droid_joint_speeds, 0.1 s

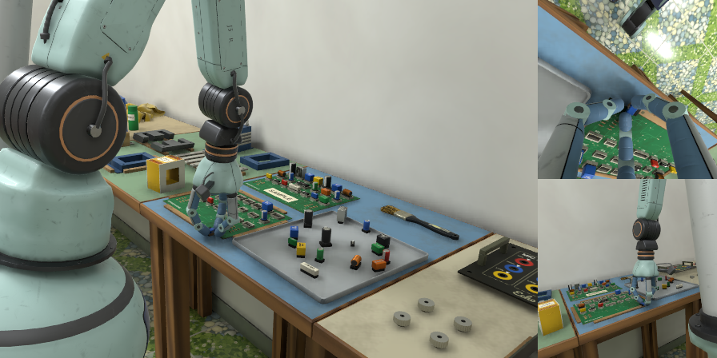R joints -25 19 141 14 11 -98, 239 161 18, -4 11 -99, -31 94 12, 14, tips 0 -14 144, 15 6 146, -14 5 146. Torso joints 222. Base. Camera -108 -641 411, 48 82 -31, 87 -49 3

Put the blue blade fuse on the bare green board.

[0.00, -0.05, 0.00, -0.06, 0.05, 0.06, 1.00, 0.000, 0.000, 0.000, 0.000, 0.000, 0.000, 0.000, 0.000, 0.000, 0.000, 0.000, 0.000, 0.00]
